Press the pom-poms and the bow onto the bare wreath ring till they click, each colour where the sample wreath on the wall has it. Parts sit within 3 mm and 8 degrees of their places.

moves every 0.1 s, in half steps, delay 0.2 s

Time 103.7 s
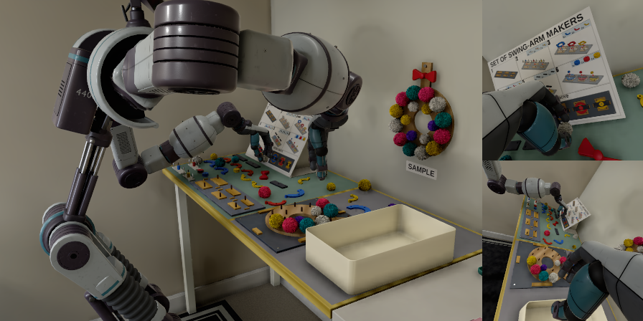C517 R546590525500600500505500600049t521523653i533593654m509593654e486509409 L516636714520598501433515427018t522462653i534422655m509424655e384633673

L509492395500520502500t500490498i499504499m500506498
L509500393500520500500t500489497m500507498e500510484
L509502392498520500500i500505499e500510482
L509500393498520500500
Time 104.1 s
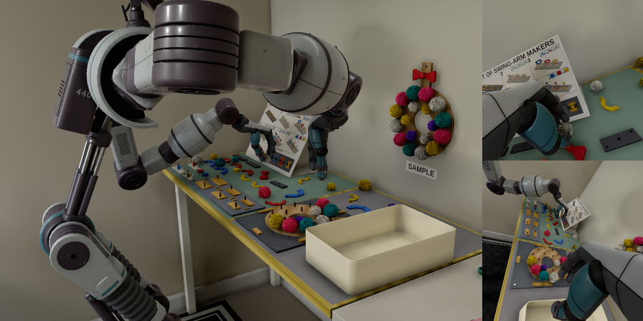C517 R546590525500600500505500600049t521523653i533593654m509593654e486509409 L518631692519598499423514438018t522461653i533422654m509424655e385635671

L509500393498520500500
L509502392498520502500
L509502393498520502500t499491498i499504499
L509500393498520500500t499492498i499503499m499506498
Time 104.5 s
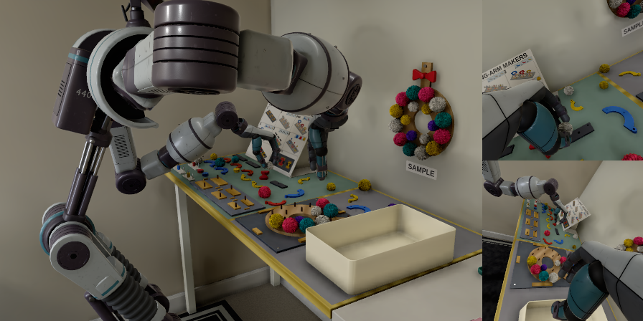C517 R546590525500600500505500600049t521523653i533593654m509593654e486509409 L520631668519598496415514450017t522461653i534423655m509424655e385637666

L509502393498520500500t499493498m499505498
L509500393500520500500t500492498
L509500393500520500500
L509500393498520502500t500491498e528512473
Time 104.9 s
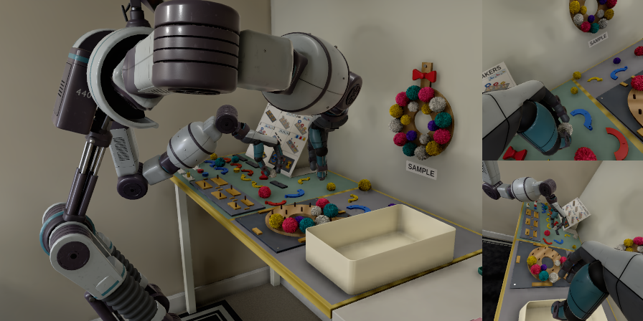C517 R546590525500600500505500600049t521523653i533593654m509593654e486509409 L522631645518598493408514463017t522461653i533423654m509424655e389640660

L509500393498520502500t500492498e531510472
L509500393498520500500t500491498e532510468
L509502393498520500500t500492498
L509502393498520500500t500491498
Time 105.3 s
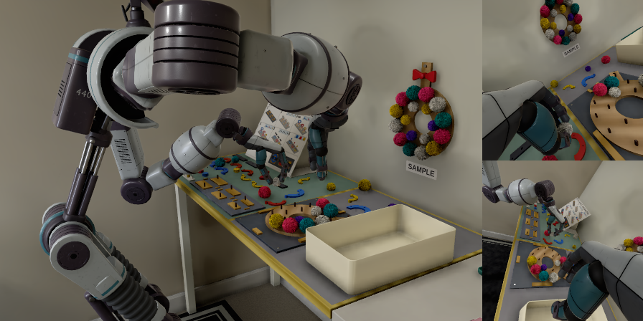C517 R546590525500600500505500600049t521523653i533593654m509593654e486509409 L523631622517598490404514476017t522461653i533423654m509424655e396643653

L509500393500520500500t500492498
L509502392500520500500i500502499
L509506395498520500500i500503499e540500486
L508518408498518500500e536492514
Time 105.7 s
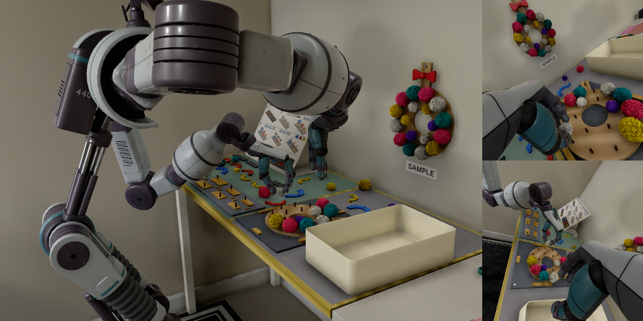C517 R546590525500600500505500600049t521523653i533593654m509593654e486509409 L525631599515598488401514491017t522461653i533423654m509424655e403645645

L506530424498516500500t500491497e521494509
L504536452498510502500t500490497i499504499m500506497e500500498
L501534478498506502500t500489497
L499522494
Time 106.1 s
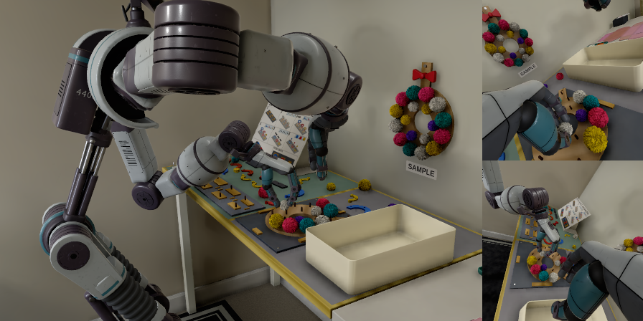C517 R546590525500600500505500600049t521523653i533593654m509593654e486509409 L527636580514598486401514503017t522461653i534423654m509424655e410645643

Lt499493498i500503499m500505498
hold
hold
Lt500491498
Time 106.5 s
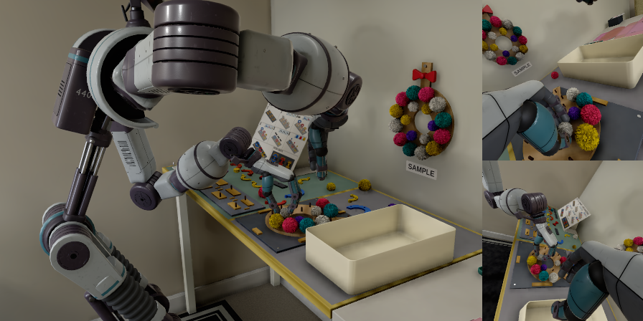C517 R546590525500600500505500600049t521523653i533593654m509593654e486509409 L527639578513598486401514505019t521462653i534423654m509424655e409645643

hold
L498500500
L498504502
L498508502
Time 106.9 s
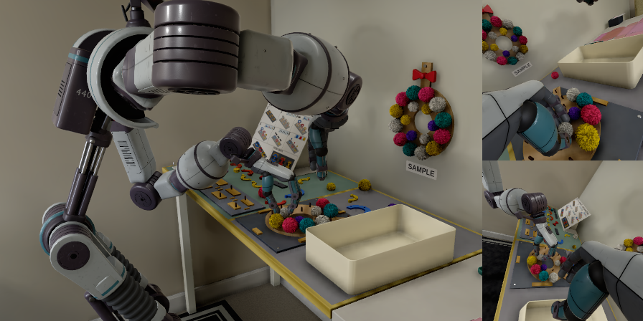C517 R546590525500600500505500600049t521523653i533593654m509593654e486509409 L527639578513598485401514505019t521463653i534423654m509424655e408645643

L500512500
L500512498
L498512498
L498512500
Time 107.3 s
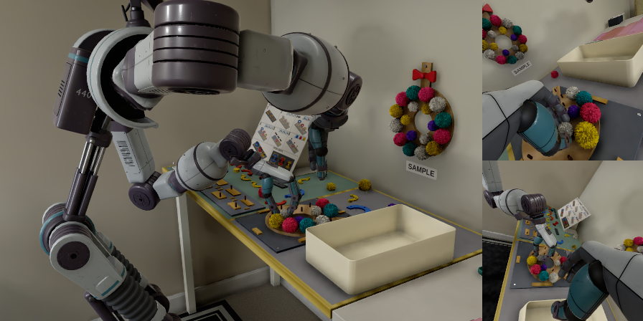C517 R546590525500600500505500600049t521523653i533593654m509593654e486509409 L527641578513598485401514505019t521463653i534423654m509424655e407645643

L498512500
L500512500
L500512500
L500500500t501489497
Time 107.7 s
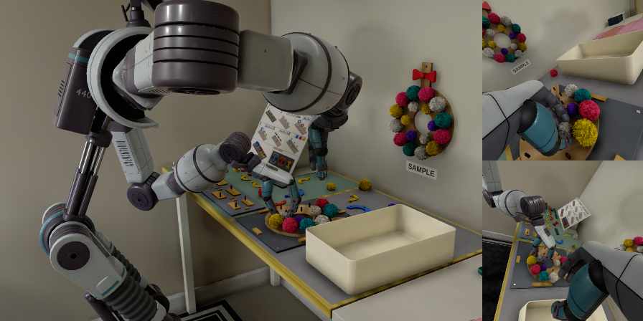C517 R546590525500600500505500600049t521523653i533593654m509593654e486509409 L526643578513598485401514505019t521463653i534423654m509424655e406645643

Li499504499m500506498
hold
hold
hold
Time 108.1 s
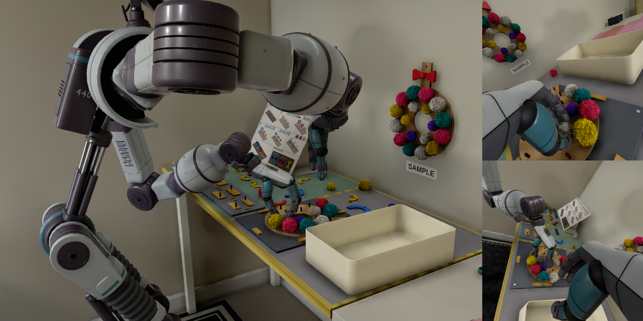C517 R546590525500600500505500600049t521523653i533593654m509593654e486509409 L526643578513598485401514505019t522462653i534422654m509423655e406645643

hold
Lt501490498m500506498
Lt500496499i499502499m500503499
Lt500500499i500499500m500499500
Lt500501500
Li500499500m500499500
Lt500501500i500499500m500499500
Lt500501500i500498500m500498500
Lt500504500i500495500m500493500
Lm500492500
Lt500502500i500498500m500496499
hold
